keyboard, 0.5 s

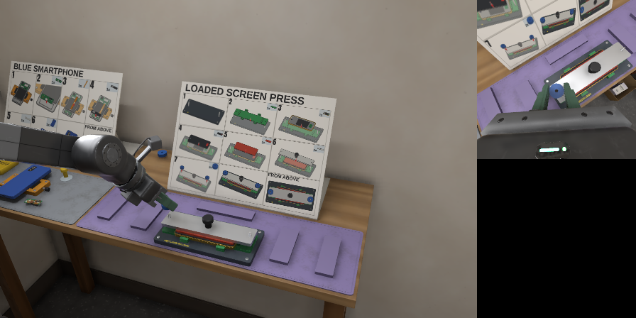R -183 592 781, 43 82 38, 65 1 -76, 29. Base. Camera 677, -1 52 85, 100 3 0

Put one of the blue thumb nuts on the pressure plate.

> d1 f9 s1 x28
